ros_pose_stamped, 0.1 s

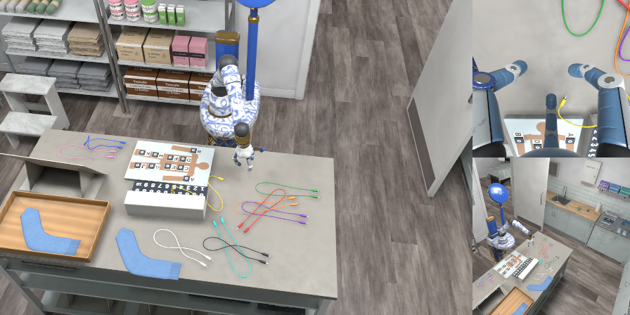R 485 201 112, -2 12 -99, 87 -49 -7, 62, tips 0 -46 147, 31 18 147, -30 17 147. Base. Camera 1864 322 1796, -64 -8 -76, -14 99 1
pose: {position: {x: 0.4845, y: 0.2008, z: 0.1117}, orientation: {x: -0.863, y: -0.502, z: -0.024, w: 0.056}}
gripper: {position: 0.0620}
thumb: {thumb_x: 0.0000, thumb_y: -0.0461, thumb_z: 0.1469}
index: {index_x: 0.0311, index_y: 0.0180, index_z: 0.1470}
middle: {middle_x: -0.0302, middle_y: 0.0175, middle_z: 0.1466}
base: {forward: 0.0000, left: 0.0000, turn_left: 0.000}

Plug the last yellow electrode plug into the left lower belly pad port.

pose: {position: {x: 0.4843, y: 0.2008, z: 0.1114}, orientation: {x: -0.863, y: -0.502, z: -0.024, w: 0.056}}
gripper: {position: 0.0399}
thumb: {thumb_x: 0.0000, thumb_y: -0.0339, thumb_z: 0.1469}
index: {index_x: 0.0201, index_y: 0.0115, index_z: 0.1470}
middle: {middle_x: -0.0202, middle_y: 0.0115, middle_z: 0.1467}
